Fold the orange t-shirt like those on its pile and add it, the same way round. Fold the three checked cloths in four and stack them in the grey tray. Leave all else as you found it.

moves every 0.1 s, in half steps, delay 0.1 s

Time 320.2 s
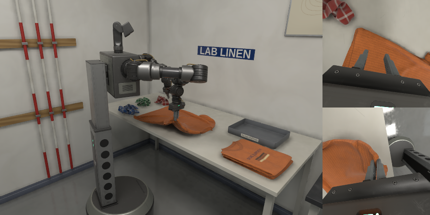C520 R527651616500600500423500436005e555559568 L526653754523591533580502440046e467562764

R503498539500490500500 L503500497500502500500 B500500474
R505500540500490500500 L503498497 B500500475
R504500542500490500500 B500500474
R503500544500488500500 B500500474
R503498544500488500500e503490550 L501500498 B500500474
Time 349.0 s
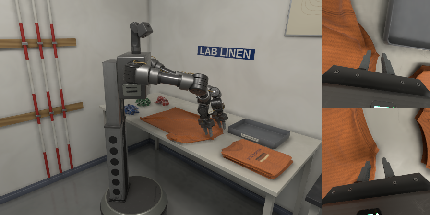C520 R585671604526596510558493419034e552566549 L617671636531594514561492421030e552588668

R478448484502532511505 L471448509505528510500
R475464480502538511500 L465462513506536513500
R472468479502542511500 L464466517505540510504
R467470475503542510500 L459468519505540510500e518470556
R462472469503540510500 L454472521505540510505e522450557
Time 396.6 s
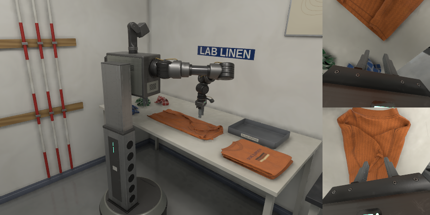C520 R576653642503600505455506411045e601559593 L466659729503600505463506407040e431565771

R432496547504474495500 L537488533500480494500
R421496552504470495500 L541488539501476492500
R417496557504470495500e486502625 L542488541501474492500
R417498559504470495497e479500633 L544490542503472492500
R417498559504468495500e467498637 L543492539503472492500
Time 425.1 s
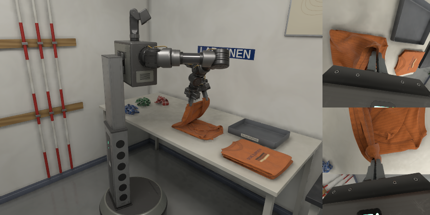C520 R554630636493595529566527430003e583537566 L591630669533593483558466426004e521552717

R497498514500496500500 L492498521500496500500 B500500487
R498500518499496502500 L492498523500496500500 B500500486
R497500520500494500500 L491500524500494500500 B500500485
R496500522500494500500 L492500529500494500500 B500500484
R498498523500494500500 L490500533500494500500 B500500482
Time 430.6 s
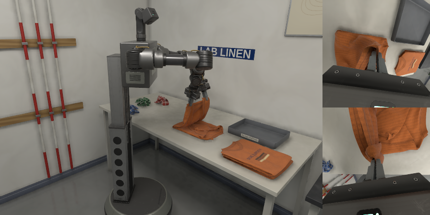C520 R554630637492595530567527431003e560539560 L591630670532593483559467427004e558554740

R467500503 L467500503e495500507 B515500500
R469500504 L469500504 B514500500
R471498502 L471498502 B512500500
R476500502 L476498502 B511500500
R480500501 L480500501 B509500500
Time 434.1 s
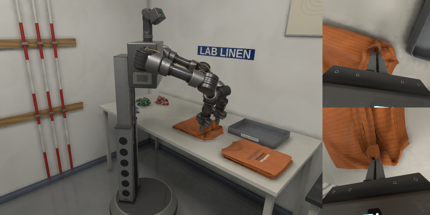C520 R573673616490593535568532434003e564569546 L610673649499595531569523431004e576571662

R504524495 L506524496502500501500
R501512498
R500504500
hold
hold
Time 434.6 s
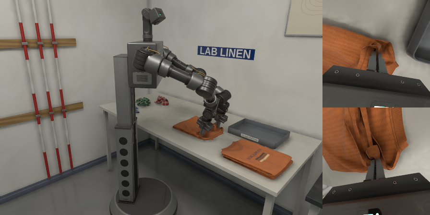C520 R574678615490592537567534434003e562573546 L611678648498595532569525432004e568579651

hold
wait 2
R500500500
R500500500498500499510 L500500500
R500500500498500499504 L501500498
R500500500495500496512 L501500498498500499511
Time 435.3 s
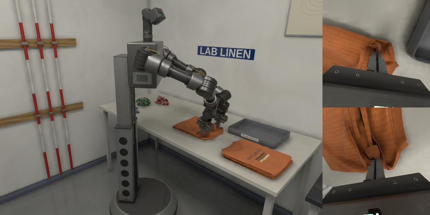C520 R574678615490593536567533434003e562573546 L611678648498595532569525432004e568579651

R503500497492502493500 L503500497497502497500
R503500497487502489525 L505500498494502493526
R505500498486504486500 L504502495492502493500
R502494501484504486510 L503494499490502492507
R499482502485504484500 L499482502489502490500
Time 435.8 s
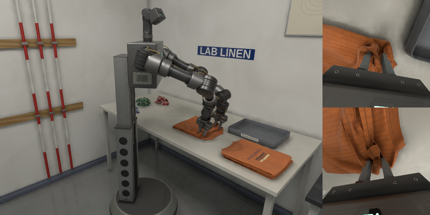C520 R575678614497596528568523430033e563571549 L612678647502596528569520430033e574575660

R490468509484504486497 L493468508487504489497
R482456519484504486500e513462539 L485454518486504486500
R474456531484504486492 L472456530484504486492
R462474539484504486500 L461474541484504486500
R452496550482504485495 L452496550483506487495
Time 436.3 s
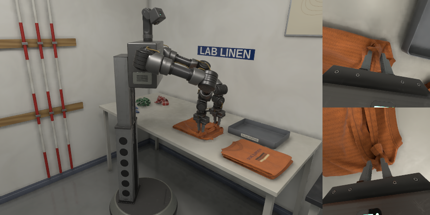C520 R572670618510598516567505426025e566564559 L609670651513598518568504427025e581566687

R445510558482504485500e477544592 L445510557483506487500
R446516559483504483496e465562589 L445518557482506485496
R455524547484504486500e459568577 L452524549484504486500
R469532533486502486500e457562565 L467532533485504488500
R480544520487502489500e457564548 L480544520487504489500
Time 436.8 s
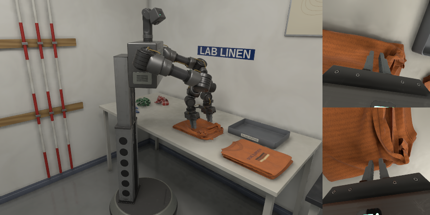C520 R561672629521598503565489425016e561574576 L598673663524597505565488425016e578567708

R492544505491502490500e464554529 L491546507490502492500
R505534491e481534506 L505534491
R518518481 L520516480
R526510471 L526508471
R529504466500500500500 L529504466
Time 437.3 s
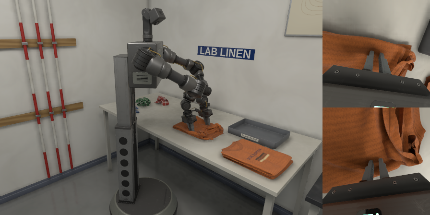C520 R560681631527596496563480425016e555584581 L597681664529596498563480425016e574573714

R532502465 L530502464
R535502464 L533502463
R538502461 L535502462
R539502457 L537502458
R540502455 L538500454
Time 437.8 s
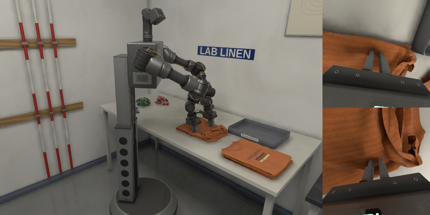C520 R568681622527596496563480425016e558581571 L605681655528596498563480425016e576575702

R539502457 L540500455
R539502459 L539502457e507498445
R536502460 L536502460
R535500464 L535500464
R531500467 L529500468
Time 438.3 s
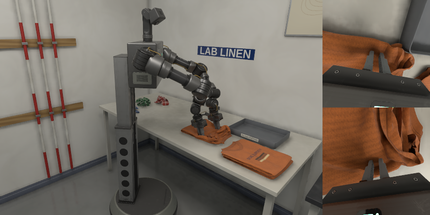C520 R577681612526596496563480425016e560579562 L614681645529596498563480425016e578575690

R526502475 L523502472
R518500479502500501504 L518498479500500500505
R511492487503500503500 L512492485504500501500
R507472494506498507512 L509474493507498505513
R503446497509498510500 L503448497510498508500
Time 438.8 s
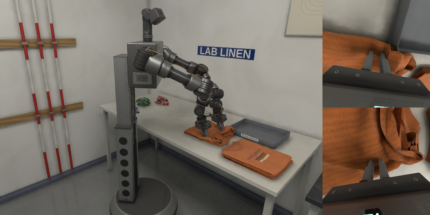C520 R582680607525597497563481425025e562576557 L618680640528596500563482424027e578574683

R499428502513496511509 L501428504511496510508
R488426509513496511500 L495422513512496513500
R477434515513496511506 L488432526512496513507
R470444523511498510500 L484444537513496511500
R470456525509498510500 L482458543512498509500
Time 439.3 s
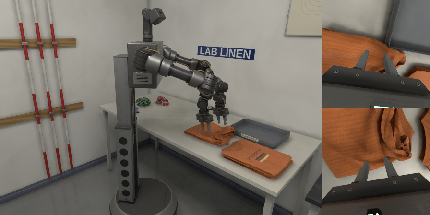C520 R580667607518598507566493425043e565568549 L618666641520598508566493425043e581566682

R473472522505498508500 L487472536508498507500
R482486515 L490484522
R492494505 L497492509
R497498501500500500503
hold
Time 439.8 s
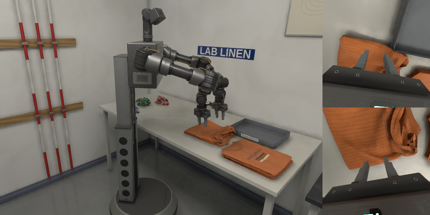C520 R575660612513599511567500426043e565565549 L615660648515598514567500426043e582561686

hold
hold
hold
R501498498 L497500501500504500503
R499498496500500500497 L493500502499508502506
R500494487 L488500504501516503500
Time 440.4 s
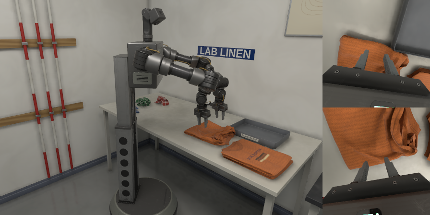C520 R575660612513599511567500426046e565565549 L615660648515598514566500425044e583561686

R500494483 L482500504501524504505
R502490477499500502497 L475500506502534507500
R501490475499500502496 L472502507502538507505e502488518
R501488473 L469502508502540507500e502486518
R501490475 L468502505501540509505
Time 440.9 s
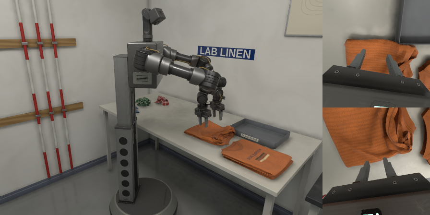C520 R575658607512599511567500426039e565563545 L610660649514598511547503412060e583560689

R501492475499500502500 L466502505501540509500
R501492475499500502496 L464504504501540509505
R501492475 L464504504502542507500
R503492475497500501500 L464504504501542509505
R502494477 L463504501501542509500
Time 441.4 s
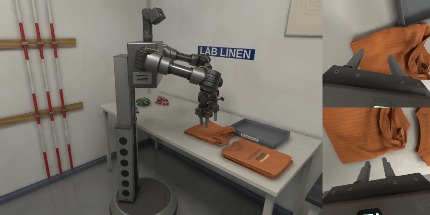C520 R576656600511599510567500426035e565561538 L601661651511599508511507401074e583557694

R499496478499500502495 L463506501501540509505
R499498478 L463506503500540506500
R499498478499500502500 L463506503500540506505
R501498479497500501500 L459508502500540506500
R499498478497500501496 L456512499499542508504
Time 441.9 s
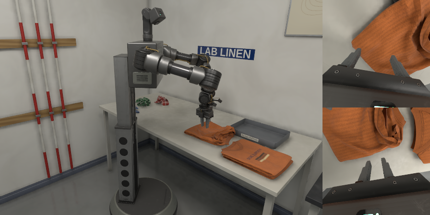C520 R576655596510599510567500426030e564560535 L593662651507600506481507402084e583557696

R499500478 L452516497497542508500e499502502
R499500478499500502500 L448522496498540506505
R499500480 L446526495498540506500
R499498480497500501496 L446530495498542506504
R497500484497500501500 L453530495498542506500
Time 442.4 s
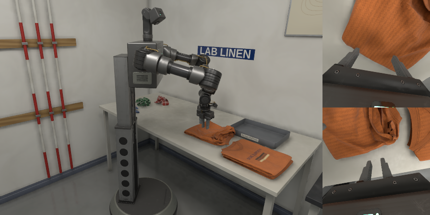C520 R575655590509599509567500426022e563559530 L580668651503600502446504416097e582559696

R498500487497500503500 L459532496496540505500
R499500491 L475532497496534505500e492528504
L485530499499526504500e490534509
Re503494503 L496530501499516502500e489534507
R500500500500500500497 L498528499499508502503
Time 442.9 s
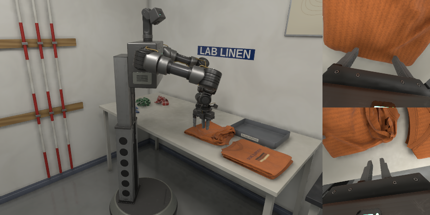C520 R575655588508599507567500426022e563558530 L574675650500600500426500433097e581566697

L500530500
L498530499500500500500
L498528499
L500522500
L500518500
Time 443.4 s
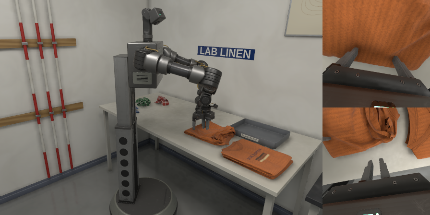C520 R575655588508599507567500426019e563558530 L574681650500600500426500433100e579570696

L500510500
L500506500
hold
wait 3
L497502503
L493502508
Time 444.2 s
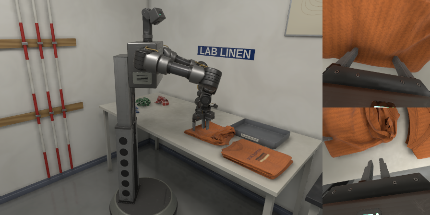C520 R575655588508599507567500426019e563558530 L574683650499600500426499433100e579572696

L486504516
L479504522
L470504529
L466502534
L463504538e488512538
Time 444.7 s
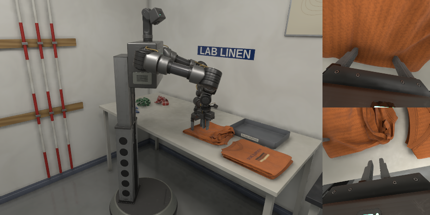C520 R575655588508599507567500426019e563558530 L571683653500600500426499433100e578572699

L463504538e482520544
L464504536e482520544
L465502536
L465504536
L465502536
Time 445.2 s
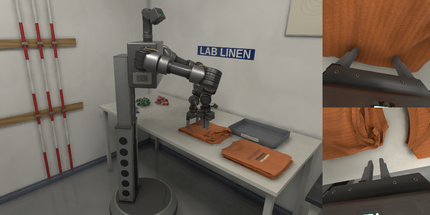C520 R575655588508599507567500426019e563558530 L562683662500600499426499433100e574575711

L465504538
L463502538
L463504538
L464504536e478514537
L464504536e471520545
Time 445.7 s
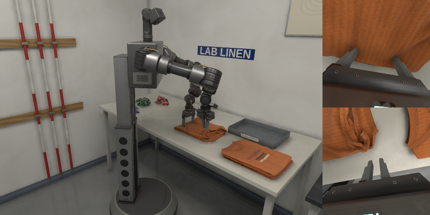C520 R575655588508599507567500426019e563558530 L555683670500600500426499433100e571576719

L464502536
L466504534
L472502530
L479502522
L486502516
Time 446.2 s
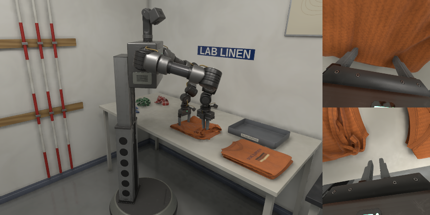C520 R575655588508599507567500426019e563558530 L548683676500600499426499433100e567578726

hold
L496504505
hold
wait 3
R501500504500504500500
R501500509499508502503
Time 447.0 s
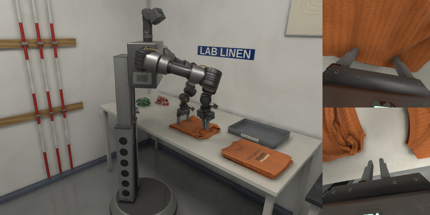C520 R575655589508599507567500425019e563558530 L546683678499600500426499433100e566578728

R503502516501516503500
R502504524501524504506
R504506531502534507500
R504504536502538507500
R505504538502540507500
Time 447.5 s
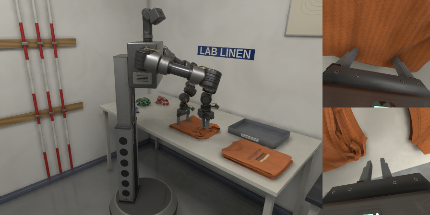C520 R576656594505600507549503413025e564560535 L546683678499600500426499433100e566578728

R505506540502540507504
R504506542502542507500
R505506540502542507500
R505506540502542507500
R505506538502540507505
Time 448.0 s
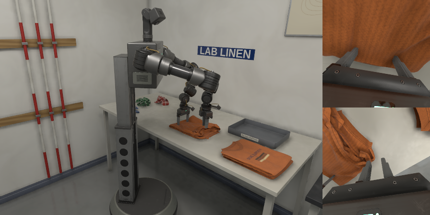C520 R577657604501600507517507402029e565565544 L546683678499600500426499433100e566578728

R505506538502540507500
R505506540502540507500
R503506539502540507500
R505504540502540507504
R505506540502540507500
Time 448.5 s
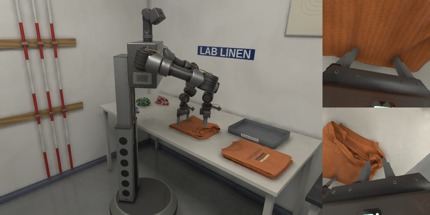C520 R579659613498600509484508402038e565568552 L546683678499600500426499433100e566578728

R505506540502542507503
R505506540502540507500
R505506540502540507500
R505506540502540507500
R505506538502540505504
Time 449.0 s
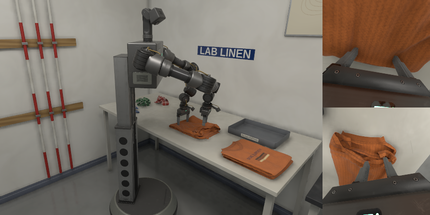C520 R580660622495599511452507413041e563572561 L546683678499600500426499433100e566578728

R506504536502538505500
R504504531502532505500
R502502524501522504500
R501502515501514503500
hold
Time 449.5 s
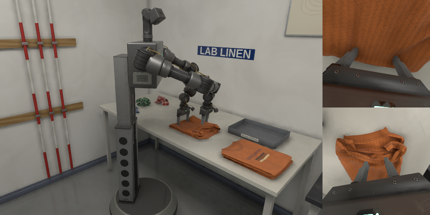C520 R581661628494599513434506426045e562574566 L546683678499600500426499433100e566578728

hold
hold
hold
R493500506498502499503
R485500512496502499507
R468502524496504499500
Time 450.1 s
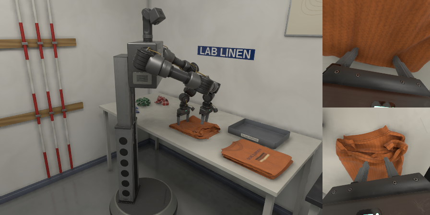C520 R580661630495599513432506427052e562575568 L546683678499600500426499433100e566578728

R453506530494506500507e493506531 L499504504
R439512537492508499500e492500544
R436516536488508498506e490498552
R437522532488508498500e485508552
R441528527490508498500 L499506502
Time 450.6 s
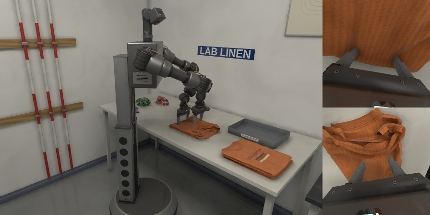C520 R567664638496600507427502431065e560576577 L546683678499600499426499433100e566578728

R444540520494506500500
R448548515 L499504502
R461554507
R478550503
R497540497
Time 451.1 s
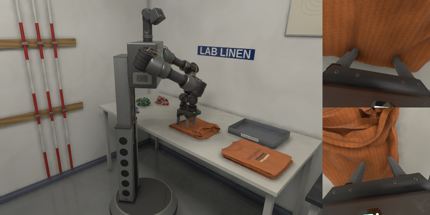C520 R557674641497600504426500433065e555582582 L546683678499600499426499433100e566578728

R508530490
R514518484
R518508479
R523500477
R527500474
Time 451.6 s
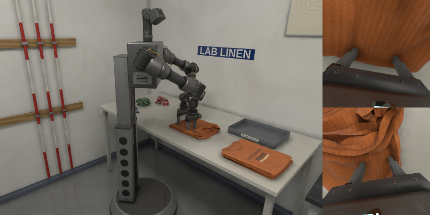C520 R559679637497600504426500433065e554585580 L546683678499600499426499433100e566578728

R531502467
R531502467
R533500463
R532500465
R531500467
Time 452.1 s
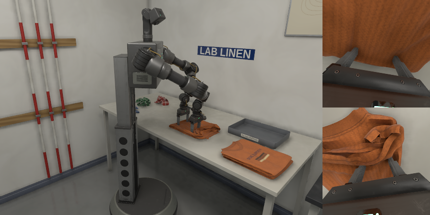C520 R566679630497600504426500433065e556584575 L546683678499600499426499433100e566578728

R531502469
R531502469
R533502463
R533502463
R533504463
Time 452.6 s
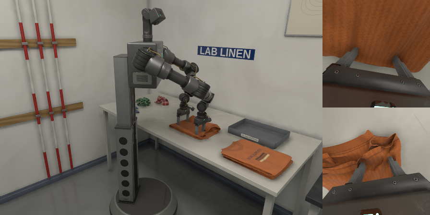C520 R573680622497600504426500433065e558583569 L546683678499600499426499433100e566578728

R533504463
R533504463
R529502466
R529504468
R525502473
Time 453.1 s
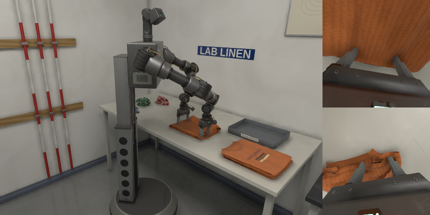C520 R580681613497600504426500433065e559581564 L546683678499600499426499433100e566578728

R522502476
R517496483
R516488487
R515462495
R515438501
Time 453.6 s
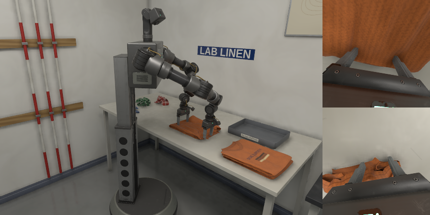C520 R585678608497600504426500433065e560579561 L546683678499600499426499433100e566578728

R512430513504498501500
R510438525506494502500e516460502
R505450544508492501500e512468515
R500460564510490502500e508474531
R493470576510490502500
